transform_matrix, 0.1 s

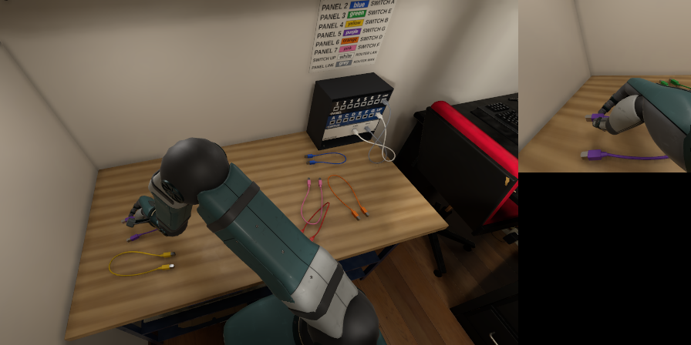R 526 452 861, 8 75 -65, 100 -5 6, 1, tips 16 35 125, 16 58 126, 7 44 67. Base. Head -15 49. Camera 16 154 1562, 64 -17 -75, -26 -97 0
matrix: -0.009 0.997 0.075 0.526 0.654 -0.051 0.754 0.452 0.756 0.056 -0.652 0.861; gripper: 0.001; thumb: 0.016 0.035 0.125; index: 0.016 0.058 0.126; middle: 0.007 0.044 0.067
base: 0.000 0.000 0.000
head: -0.259 0.850

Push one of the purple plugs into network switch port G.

matrix: -0.118 0.984 0.136 0.527 0.664 -0.023 0.748 0.438 0.739 0.178 -0.650 0.924; gripper: 0.000; thumb: 0.016 0.043 0.123; index: 0.017 0.049 0.123; middle: 0.007 0.043 0.066
